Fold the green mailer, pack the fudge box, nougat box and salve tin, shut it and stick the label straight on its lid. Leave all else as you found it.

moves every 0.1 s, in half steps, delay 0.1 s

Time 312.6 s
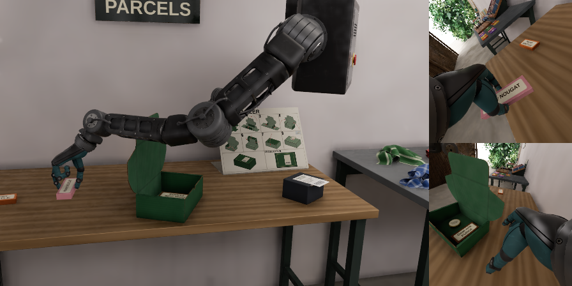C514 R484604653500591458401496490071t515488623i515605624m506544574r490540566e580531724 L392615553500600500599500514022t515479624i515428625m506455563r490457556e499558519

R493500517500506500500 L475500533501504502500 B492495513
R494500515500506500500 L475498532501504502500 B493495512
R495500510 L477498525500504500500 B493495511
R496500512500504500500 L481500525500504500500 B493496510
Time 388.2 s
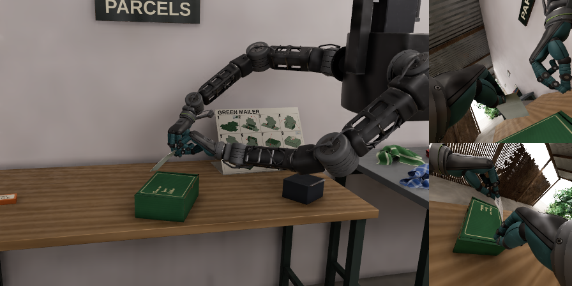C514 R470611633494598481451481415000t515544624i524551626m506553625r490541560e548522704 L471599603413548513548588495000t515459624i517449625m506455563r490457556e589580533

L498522501527492498500e496496518
L498522501527492498500e489488516
L498520501527492498500e489486516
L498518501520494498500e492490513
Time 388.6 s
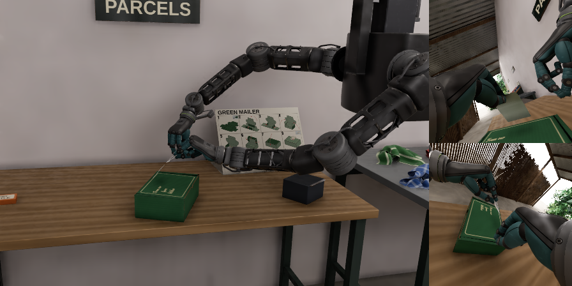C514 R470611633494598481451481415000t515544624i524552626m506553625r490541560e548522704 L471603604414547517550586513000t516459624i517449625m506455563r490457556e588580537

Rt500502499 L501514502e492492507
L500512500t505490496e494492502
L499512498e494492502
R496500489502500499500i500498499 L502516499500500500500e497496505
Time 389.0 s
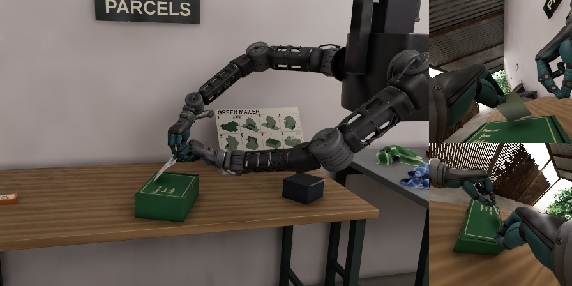C514 R470611633494598481451481415000t515544623i524552626m506553625r490541560e548522704 L471606604414547519550584522000t516459624i517449625m506455563r490457556e586578539

R489498468502502499500 L508520499501500504500e502502506
R485496448501504497500 L514522497501500508500
R483498442501506497500 L515524495501500510500
R484498444501506497500 L515522499501500510500
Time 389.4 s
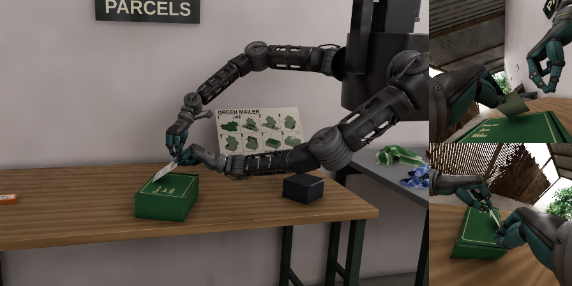C514 R468611627495598482450482415000t515544623i524552625m506553625r490541560e546522699 L472610604412544519548585522000t516459624i517449625m506455563r490457556e586578540

R484498444501506497500 L513522500501500508500
R482498445503506497500 L512524498501500508500
R484498444503504497500 L511526496501500508500
R484498444501504497500 L510524499503500508500
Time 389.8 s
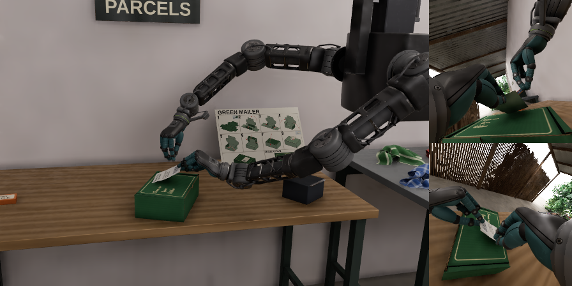C514 R465610616496599484446484418000t515544623i524552625m506553625r490541560e541520688 L475614604410538520542588523000t516459624i517449625m506455563r490457556e588580543

R485502448501504497500i499497500 L509524501502500506500
R487510456501504497500 L506522500
R491520465t500503499i499497499 L504520499499500498500
R495528478500502500500 L504518499500500494500
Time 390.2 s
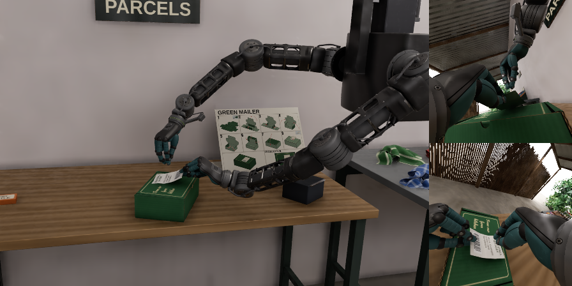C514 R462611605498599485443486419000t515544623i524551626m506553625r490541560e538520677 L477619603408534520538589524000t516459624i517449625m506455563r490457556e589580549

R501530489500502500500 L502518499499500490500
R501524497 L502514499499500490500
hold
hold
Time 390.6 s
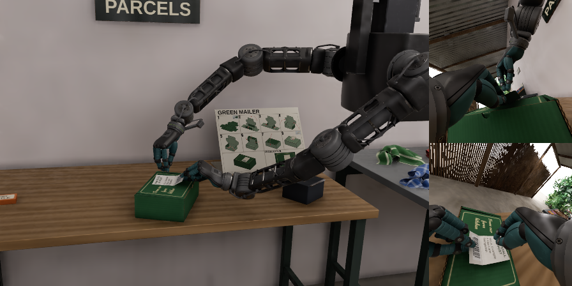C514 R461616602498599485442487419000t515544623i524551626m506553625r490541560e537525674 L477623603410539520543587523000t516459624i517449625m506455563r490457556e590581548

R500500500
hold
hold
hold
hold
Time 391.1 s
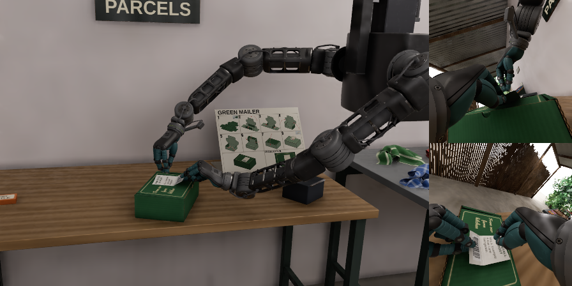C514 R461617602498599485442487420000t515544623i524551626m506553625r490541560e537525674 L477623603410540520544587523000t516459624i517449625m506455563r490457556e590581548

R500498500
hold
Lt504490497
hold
L500498500
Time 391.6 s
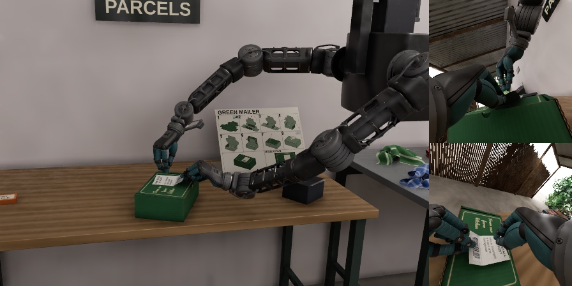C514 R461616602498599485442487420000t515544623i524551626m506553625r490541560e537525674 L477623603410540520544587523000t516459624i517449625m506455563r490457556e590581548

L500492500498500501500
L499486498496502501500
L501490496488508502500
L502498493482512502500
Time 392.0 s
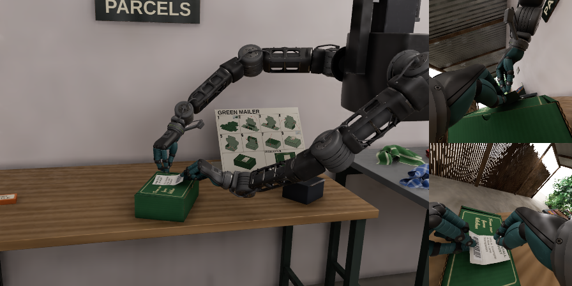C514 R461617602498599485442487420000t515544623i524551626m506553625r490541560e537525674 L477621603410540520544587522000t516459624i517449625m506455563r490457556e590581546

L502506493484510503500
L501510497492506503500
L501512502
L500512500
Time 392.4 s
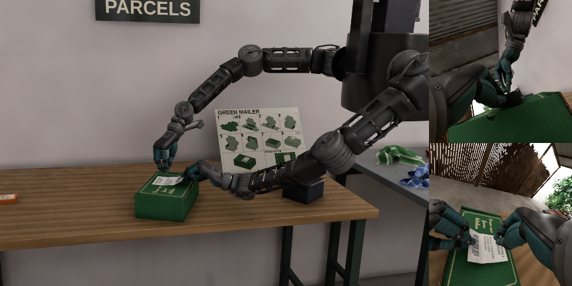C514 R461617602498599485442486420000t515544623i524551626m506553625r490541560e537525674 L478622602411540522543590510000t516459624i517449625m506455563r490457556e589581541

L499508498
hold
hold
R500514500 Lt503490497i502510496
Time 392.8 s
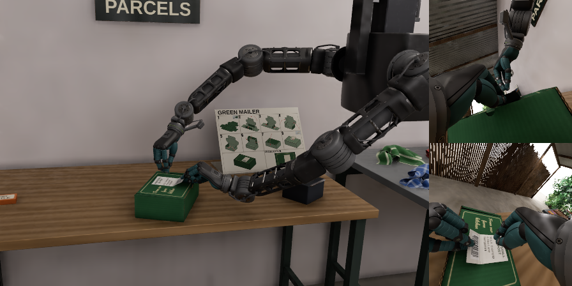C514 R461617602498599485442487420000t515544623i524551626m506553625r490541560e537525674 L478624602411540522543590510000t516459624i517449626m506455563r490457556e589581543

R503528501
R503534501
R502532499
R500526500
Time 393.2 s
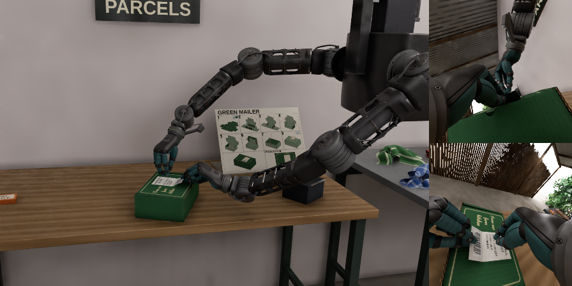C514 R462621602498599485442487419000t515544623i524551626m506553625r490541560e537529673 L478624602411540522543590510000t516459624i517449626m506455563r490457556e589581543

R500520500
R500514500
R500514500 Lt502493498i501508497
R501512502t500505499i499497499m500499500 L500496500t500498499i500503499
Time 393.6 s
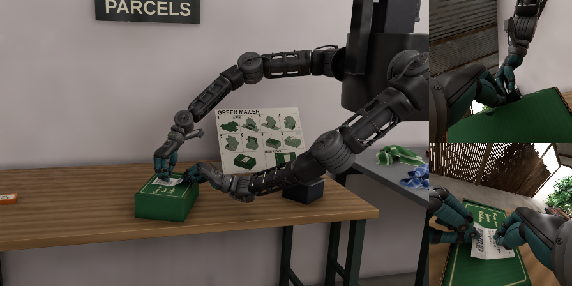C514 R462625602498599485442486420000t515544623i524551626m506552624r490541560e537532672 L478624602411540522543590510000t516459624i517449625m506455563r490457556e589581543

R503512501t501509497i498495498m500497499 L500492500t500501500i500499500
Rt501511497i498494498m500496499r500501498 L500488500t501503500i500496500
Rm500496498r500501497 L504488499t501504500i500494500
R504512501502500499500 L510492499t500507499i498490500m500500502r500502504
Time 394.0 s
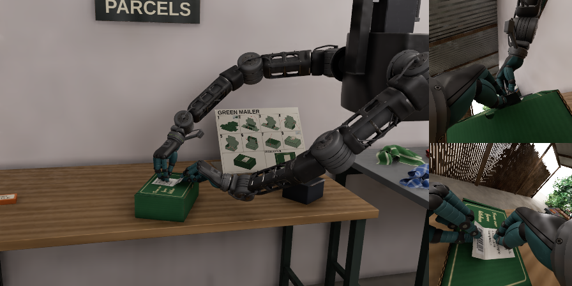C514 R461625602498599484442486420000t515545623i524551626m506552624r490542560e537533672 L477622602411540522543590510000t516462625i517448625m506455563r490457556e589581542

Rr500501498 L518496498t500506499m500501507r500501505
R504512501i498493497 L525498498m500501505r500501505
L527500498t501499498m500501507r500501505
Rr500500499 L527500499m500500505r500501504
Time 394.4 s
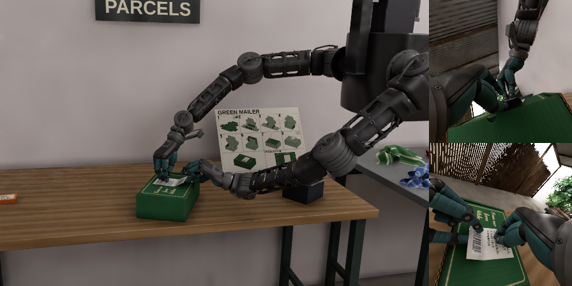C514 R461625602498599485442487420000t516546624i524552626m506552624r490543557e537532672 L479621602411540522543590510012t515474625i516438625m506456568r490458561e590582538

L527498499t501502498i500494500m500500505r500501504
L528494497t501505499i500492500
L530488496
L535484497t500503499
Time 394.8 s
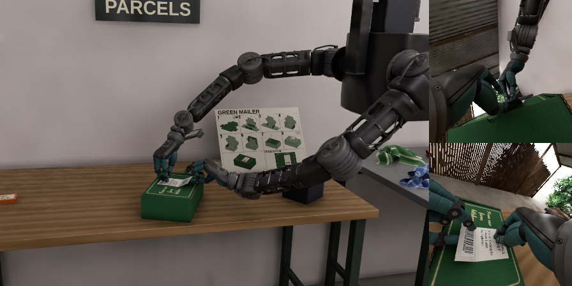C514 R461625602498599485442486420000t516547624i524552626m506552624r490543556e537532672 L483620601411540522543590510017t515477624i516434625m506456574r490459565e592584534

L535480499t500500499
L523486499t500497500
L506494498t500497501
hold
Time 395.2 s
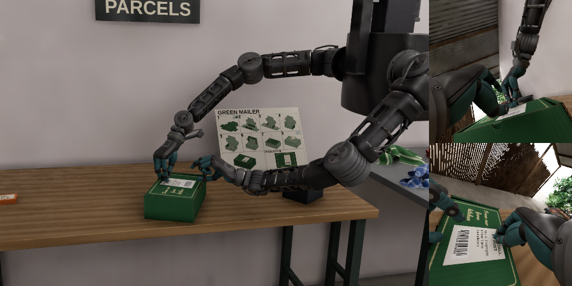C514 R461625602498599485442486420000t516547623i525552626m506552624r490543556e537532672 L489617601411540522543590510021t515479623i516430625m506456574r490459566e595585528

hold
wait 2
L503502501
L504502501
hold
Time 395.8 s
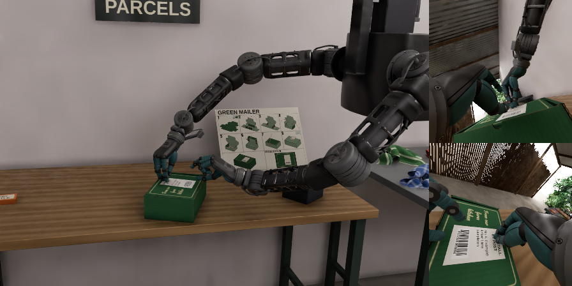C514 R461625602498599485442486420000t516547623i525552626m506552624r490543556e537532672 L489617601411540522543590510019t515477624i516430625m506456574r490459566e595585527

hold
hold
R525514500 L514486485e503494470
R547514497 L527470466
R563512492 L532460451
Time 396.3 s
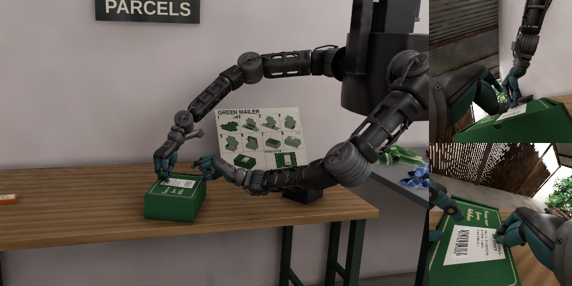C514 R462625602497599485442486420000t515548623i525552626m506552624r490543556e537532672 L490616600411540522543590510019t515477624i516430625m506456574r490459566e595585525

R566512489499498498500 L530460450
R562512490 L515452444
R560510491 L501448439e510474434
R562510490501498497500 L493444433
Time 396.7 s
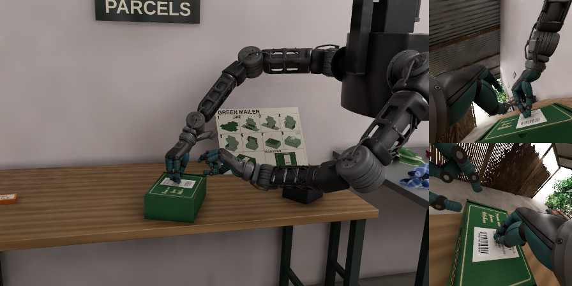C514 R473625600497599485442486420000t515547623i524552626m506552624r490543556e538526677 L495607589411540522543590510019t515477624i516430625m506456574r490459566e600583511

R561510488 L494448439
R546508479501498497500 L498468461
R527508468
R500508468 L500500500
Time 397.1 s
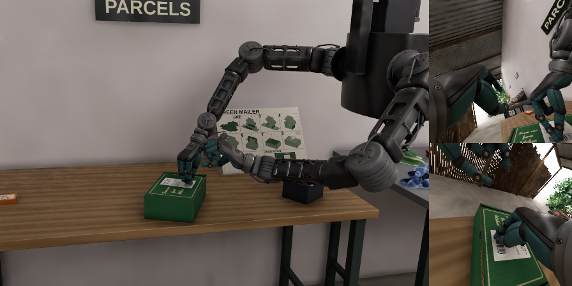C514 R483626597497599485443486419000t515547623i524552626m506552624r490543556e538522679 L493597577411540522543590510019t515477624i515430625m506456574r490459566e602578500

R476508478t501507497 L500500500
R458508493
R449508504
R447510511t500508497
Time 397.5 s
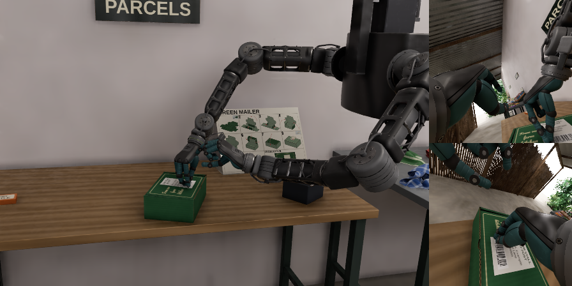C514 R480626592498599485443487419000t516547623i524552626m506551624r490543556e537523673 L493597577411540522543590510019t515477624i515430625m506456574r490459566e602578500

R445510512
R445510512
R448510515
R468510530
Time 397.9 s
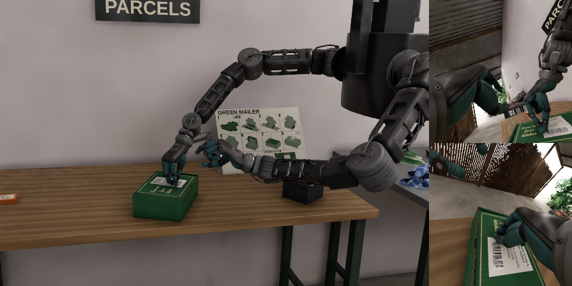C514 R468626594499599485443487419000t516547623i525552626m506551623r490543556e536529669 L493597577411540522543590510019t515477624i515430625m506456574r490459566e602578500

R488508546
R501510559
R509510560
R525510542
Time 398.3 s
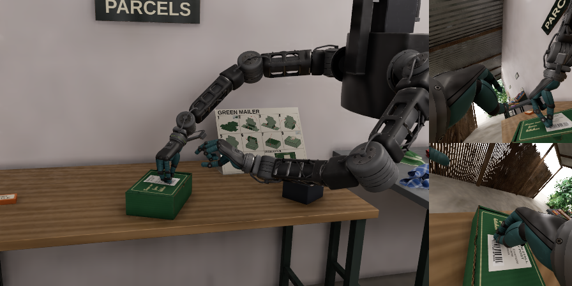C514 R464626601498599485443486419000t516547623i525552626m506552624r490543556e537531672 L493597577411540522543590510019t515477624i515430625m506456574r490459566e601578500

R544510523
R555510507
R561508499
R561508493
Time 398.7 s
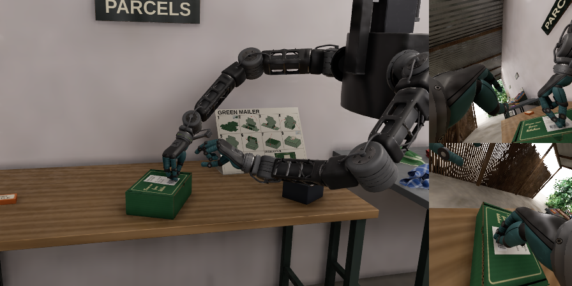C514 R470626606497599485443486419000t515548623i525552626m506552624r490543556e538528680 L493597577411540522543590510019t515477624i516430625m506456574r490459566e601578500

R561508493 L502500499
R561506493
R557502494
R540486495
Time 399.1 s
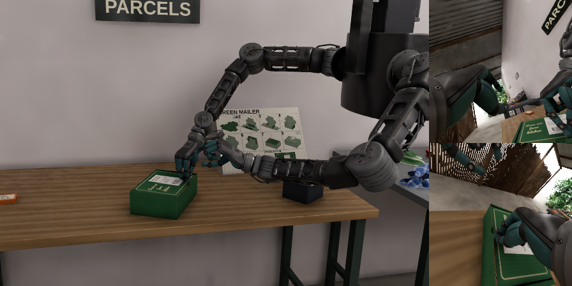C514 R481626605497599485443486419000t516547623i524552626m506551624r490543556e539523684 L493597577411540522543590510019t515477624i515430625m506456574r490459566e602578500

R517466501m500497499
R496450514498498501500t500499499i499500499m500503500r500499502
R489448529498496501500t500483501i501512500m500515501r500499505
R483456552499494503500t500476501i501517500m500521501r500496508
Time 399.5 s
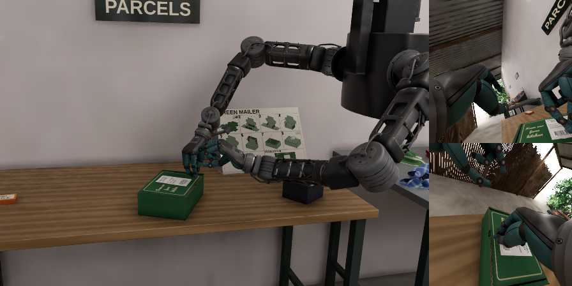C514 R486620605498599485444486419000t516547623i524552626m506552624r490543556e541516687 L493597577411540522543590510019t515477624i515430625m506456574r490459566e602578500

R479464570499494503500t500474501i500519500m500520501r500498507
R476468580497492503500i499514499r500499505e530508566
R476468580497492505500i499508500r500501503e535514568
R478468579497492505500i499503500
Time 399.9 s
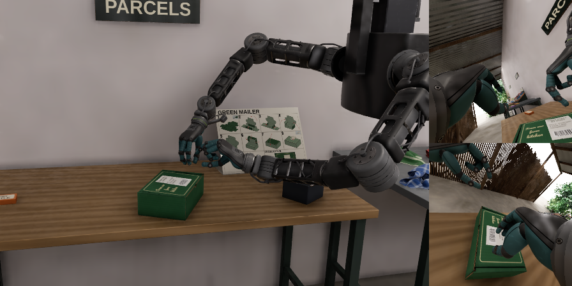C514 R482612618496599483448484416037t515521624i524572625m506574625r490540564e546514698 L493597577411540522543590510019t515477624i515430625m506456574r490459566e602578500

R480470572497494503500r500500501
R484480547499496503500
Re509512514
hold
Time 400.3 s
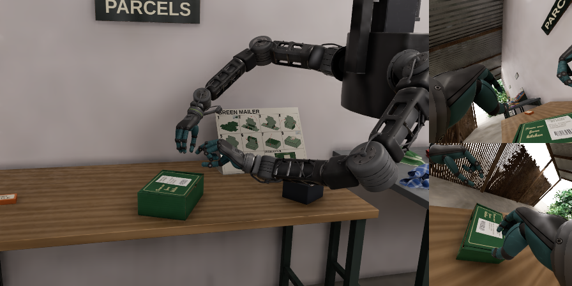C514 R477606632494598482452481414042t515518624i524575625m506575625r490540566e552516708 L494597578411540522543590510019t515477624i516430625m506456574r490459566e602578500

hold
R500500500
hold
hold
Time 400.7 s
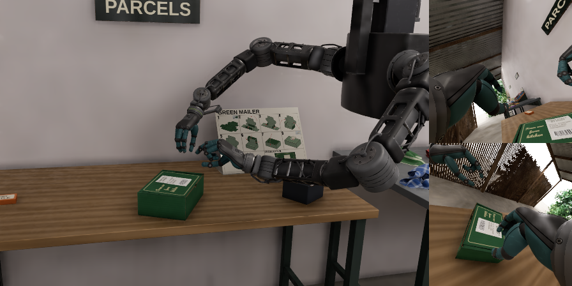C514 R477606632494598482452481414042t515518624i523575625m506575625r490540566e552518709 L493597577411540522543590510019t515477624i515430625m506456574r490459566e602578500

hold
L497500499
hold
hold
hold
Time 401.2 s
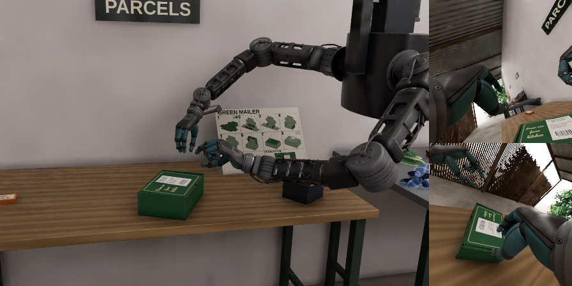C514 R477606632494598482452481414042t515518624i523575625m506575625r490540566e552518709 L493597577411540522543590510019t515477624i516430625m506456574r490459566e601578500

R504508480499504498500t500505500i500495500m500495500
R507514458501508497500
R511518446503510497500i500495500m500495500
R510518446503510497500t500504500i500495500m500495500
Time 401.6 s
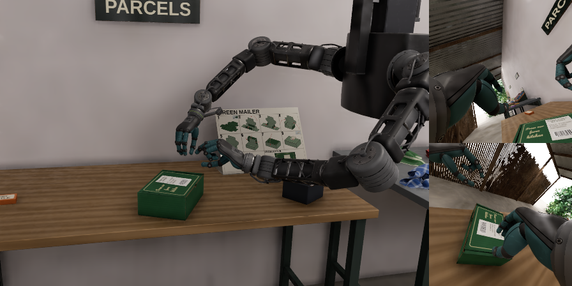C514 R478608627495598483449482416033t515522624i523571625m506571625r490540566e550517706 L493597577411540522543590510019t515477624i516430625m506456574r490459566e601578500

R508518449501510496500i500495500m500495500
R510518448501510496500t500503500i500495500m500495500
R511520450501510497500t500503500i500495500m500495500
R510522454501510497500t499504500i500495500m500495500
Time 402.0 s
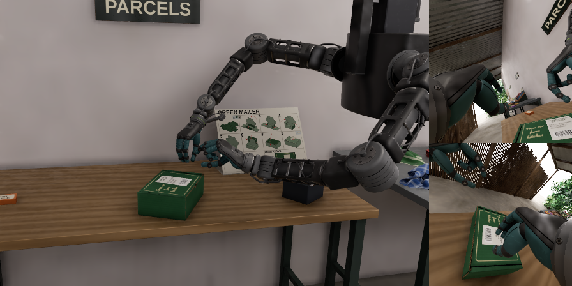C514 R480612616496599484442485420024t516525624i523565625m506565625r490540566e545514697 L493597577411540522543590510019t515477624i515430625m506456574r490459566e601578500

R507526464501508497500i500495500m500495500
R504530475t500504500i500495500m500495500
R502530487502502499500t500504500i500495500m500495500
R502530493502502499500t500504500i500494500m500495500
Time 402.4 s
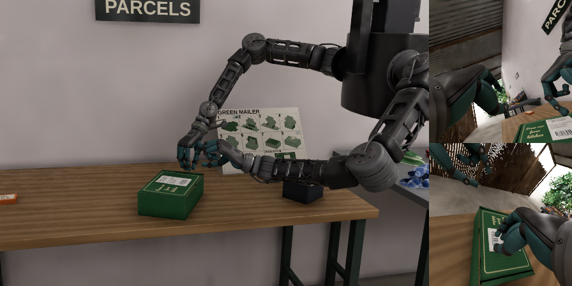C514 R482618610497599485439486422014t515530624i524559626m506559625r490540566e542514689 L493597577411540522543590510019t515477624i515430625m506456574r490459566e601578500

R499528498t500504500i500494500m500495500
R500530500t500504500i500494500m500495500
R500532500t500504500m500495500
R500532500t500504500
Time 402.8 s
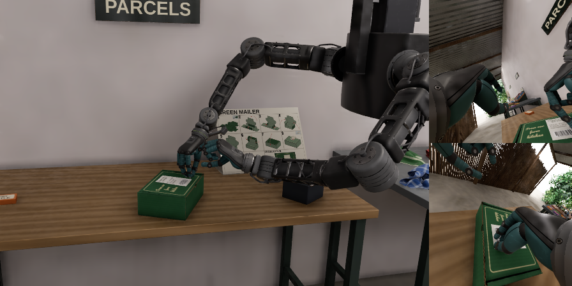C514 R482624609497599486438487423003t515535624i524552626m506553625r490540566e540518687 L493597577411540522543590510019t515477624i516430625m506456574r490459566e601578500

R500520500t500504500
R503512501t500504500
R504500501t499504500
R498490501t499505500
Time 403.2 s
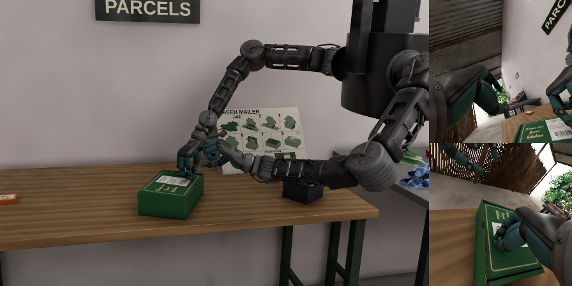C514 R482625609497599486438487423000t516538624i524551626m506551625r490540566e540521686 L493597577411540522543590510019t515477624i516430625m506456574r490459566e601578500

R460486507t499501500i500499500
R427490516t500505498i499497498m500497498r500500499
R441510513t500509497i499494498m500495498r500500497e498546494 Le500498500
R477524506t501512496i498494497m500495497e500544500
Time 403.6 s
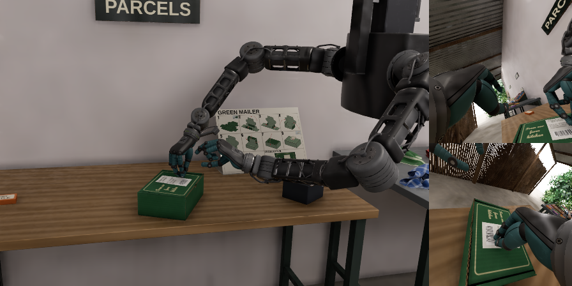C514 R472624611497599486438487423000t515541624i523550625m506550625r490540566e540522685 L493597577411540522543590510019t515477624i515430625m506456574r490459566e601578500

R499524503t501511496r500500497e503522501
R503514503r500500497
R504502501
R497490503i499494498r500500497
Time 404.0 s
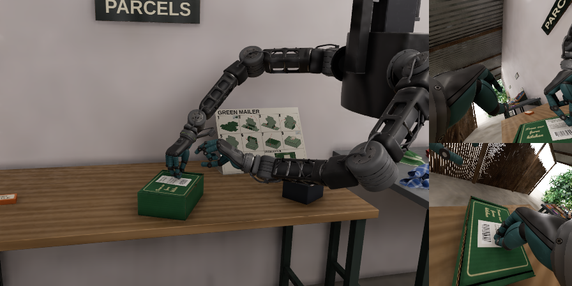C514 R471625611497599485438487423000t516543624i523551625m507549624r490540562e540527685 L493597577411540522543590510019t515477624i515430625m506456574r490459566e601578500

R463486510r500500497
R427490516
R441510511r500501497
R478526503
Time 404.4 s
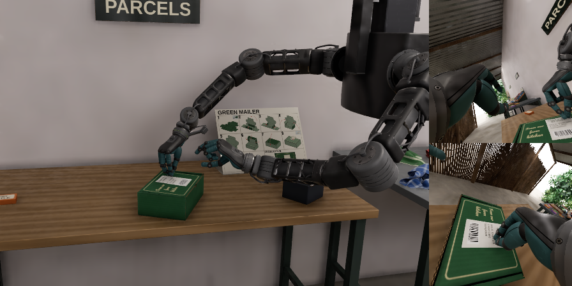C514 R462624613497599485438487423000t516543623i524550625m507549624r490540559e539529683 L493597577411540522543590510019t515477624i515430625m506456574r490459566e601578500

R501522502
R505514503t500509497r500501499
R505504503
R505492503r500501499
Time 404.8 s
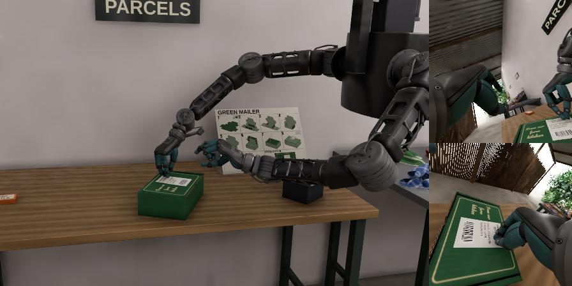C514 R460625613497599485438487423000t516543623i524550625m507549624r490542556e539533681 L493597577411540522543590510019t515477624i515430625m506456574r490459566e601578500

R504490501r500501499
hold
hold
hold
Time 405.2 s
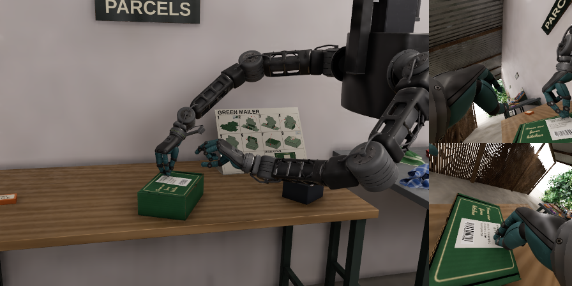C514 R461624613497599486438487423000t516543624i524550625m507549624r490543555e539531682 L493597577411540522543590510019t515477624i515430625m506456574r490459566e601578500

R494498477
R488498451
R485498435
R487502441t500502499i499498499m500499500
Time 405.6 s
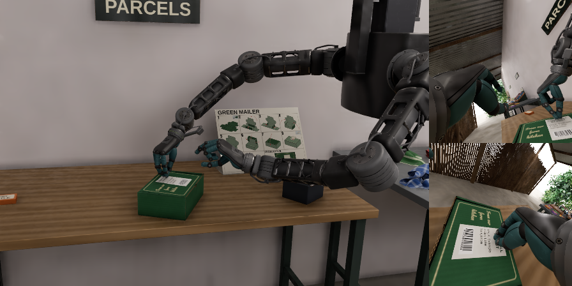C514 R459623607497599485438487423000t516543624i524550625m507549624r490543555e538531677 L493597577411540522543590510019t515477624i516430625m506456574r490459566e601578500

R492514465r500499502
R498526488r500499503
R500522500r500499504
R503516501t500507498i499496499m499498499
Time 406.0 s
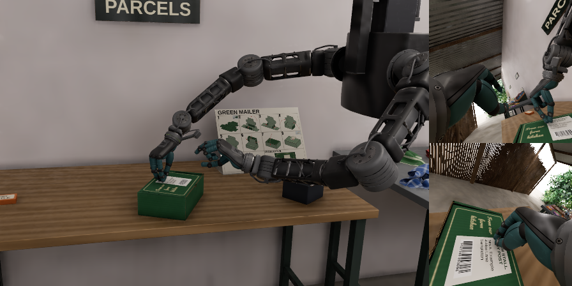C514 R458625601497599485438487423000t517542624i524551625m507549624r490542558e537534670 L493597577411540522543590510019t515477624i515430625m506456574r490459566e601578500

R504504501t500510497i498494498m499496499r499500500
R510492499r500501498
R537490492
R561492488m500496498r500501498
